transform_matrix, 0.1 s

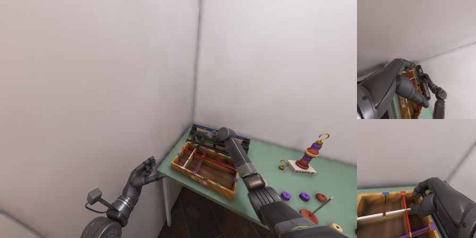R 592 -316 965, 16 41 -90, 96 14 24, 20, tips 15 29 124, 24 64 125, 7 64 125, -10 40 65, -22 39 59. L 392 -48 1099, 24 -96 13, -94 -20 27, 96, tips 15 12 123, 21 -106 124, 4 -106 125, -13 -107 122, -28 -104 102. Base. Camera 78 -31 1489, 82 -28 -50, -32 -95 0
right matrix: -0.221 0.962 0.163 0.592 0.903 0.138 0.408 -0.316 0.370 0.237 -0.899 0.965; gripper: 0.020; thumb: 0.015 0.029 0.124; index: 0.024 0.064 0.125; middle: 0.007 0.064 0.125; ring: -0.010 0.040 0.065; little: -0.022 0.039 0.059
left matrix: 0.230 -0.943 0.241 0.392 0.186 -0.201 -0.962 -0.048 0.955 0.266 0.129 1.099; gripper: 0.096; thumb: 0.015 0.012 0.123; index: 0.021 -0.106 0.124; middle: 0.004 -0.106 0.125; ring: -0.013 -0.107 0.122; little: -0.028 -0.104 0.102
base: 0.000 0.000 0.000

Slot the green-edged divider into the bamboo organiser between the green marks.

right matrix: -0.024 0.953 0.302 0.609 0.931 -0.089 0.353 -0.333 0.363 0.290 -0.885 0.966; middle: 0.006 0.065 0.125; little: -0.021 0.039 0.059
left matrix: 0.229 -0.943 0.242 0.392 0.186 -0.201 -0.962 -0.048 0.956 0.265 0.129 1.099
